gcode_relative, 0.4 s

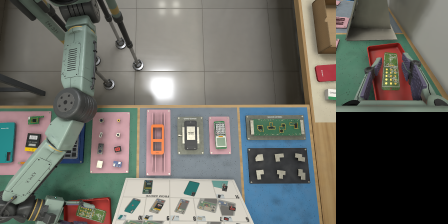R 834 -409 39, 71 46 -54, 62 -76 17, 51. Base. Camera 779 -14 775, -11 9 -99, 58 82 0

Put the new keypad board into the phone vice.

G91 G1 X-33.5 Y38.3 Z36.9 A-0.2 B0.4 C-5.9 S50.7
